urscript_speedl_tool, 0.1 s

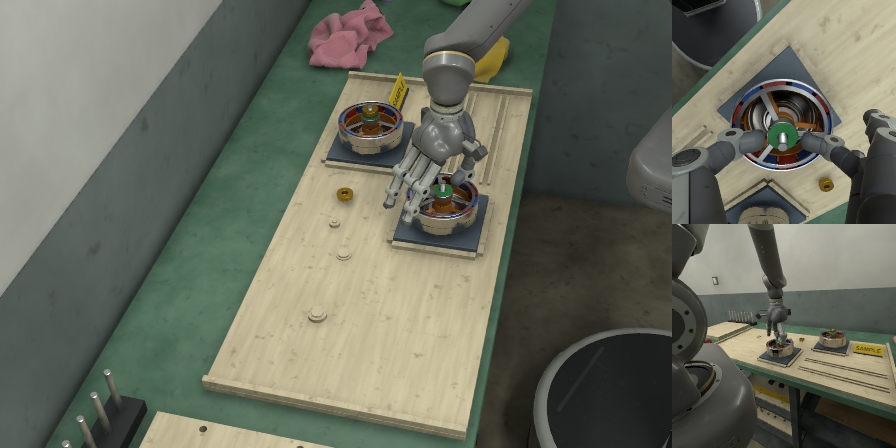R 141 1076 1275, -2 100 -3, -84 -3 -54, 41, tips 0 -34 158, 30 105 171, 0 30 161, -30 101 173. Camera 1174, -4 67 74, 100 6 0

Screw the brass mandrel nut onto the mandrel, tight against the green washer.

speedl(in_tool([0.000, 0.000, 0.000, 0.00, 0.00, 0.00]), a=5)
rq_move(181)
set_thumb([0.000, 0.000, 0.000])
set_index([0.000, 0.027, -0.020])
set_middle([0.000, 0.000, 0.000])
set_ring([0.000, 0.034, -0.027])
